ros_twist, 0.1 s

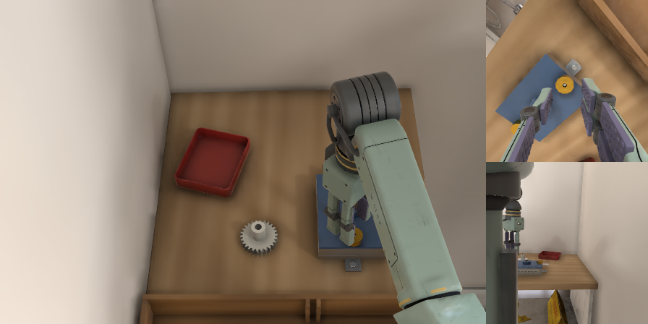R 604 -92 95, 0 0 -100, 72 69 0, 36. Camera 691 514 992, 7 -62 -78, -100 -3 -6

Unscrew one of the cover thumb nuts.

twist: {linear: {x: -0.013, y: -0.005, z: -0.094}, angular: {x: 0.00, y: 0.00, z: 0.00}}
gripper: {position: 0.036}
